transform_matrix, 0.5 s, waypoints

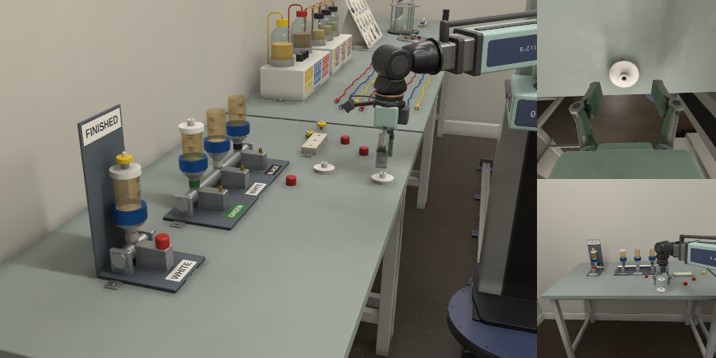R 349 -405 57, 0 0 -100, -100 0 0, 73. Base. Camera 1717 -230 560, -88 -30 -38, -32 95 0
matrix: -0.004 -1.000 0.000 0.349 -1.000 0.004 -0.003 -0.405 0.003 0.000 -1.000 0.057; gripper: 0.073
base: 0.000 0.000 0.000

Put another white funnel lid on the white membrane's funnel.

matrix: 0.001 -1.000 -0.001 0.354 -1.000 -0.001 -0.003 -0.406 0.003 0.001 -1.000 0.016
